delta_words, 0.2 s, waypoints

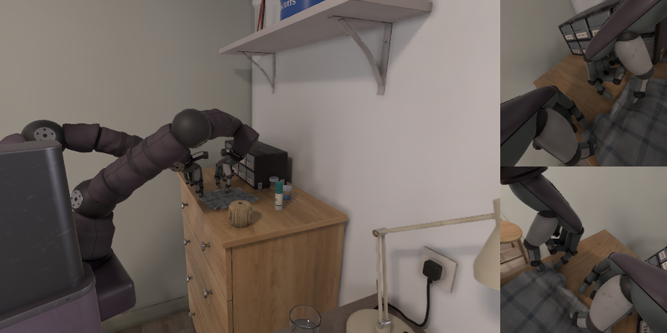R -113 385 1089, -9 99 -8, -65 0 76, 14, tips 15 21 140, 15 64 141, 6 35 80, -9 32 70, -22 32 62. L -201 395 1061, 19 98 0, 0 0 -100, 6, tips 15 -26 140, 15 -59 141, 7 -35 80, -9 -33 71, -22 -31 63. Camera 410, 0 26 97, 100 0 0

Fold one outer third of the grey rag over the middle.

R right 0 close 7t500505500i500495500m500500501r500500500l500500500 L down 1 close 6t500495500i500505500m500500501r500500500l500500500
